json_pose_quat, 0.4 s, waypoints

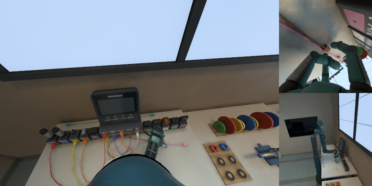R 325 -217 16, 9 -55 -83, 12 -82 56, 37, tips 0 30 106, 22 13 153, -22 13 152. Base. Head -8 45. Camera 111 -12 804, 70 -10 -71, -14 -99 0
{"arm": {"position": [0.325, -0.217, 0.016], "rotation": [0.293, 0.953, 0.071, 0.026], "gripper": 0.037, "thumb": [0.000, 0.030, 0.106], "index": [0.022, 0.013, 0.153], "middle": [-0.022, 0.013, 0.152]}, "base": [0.000, 0.000, 0.000], "head": [-0.145, 0.790]}

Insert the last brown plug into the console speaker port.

{"arm": {"position": [0.325, -0.216, 0.011], "rotation": [0.291, 0.954, 0.070, 0.023], "thumb": [0.000, 0.029, 0.106], "middle": [-0.022, 0.012, 0.152]}}
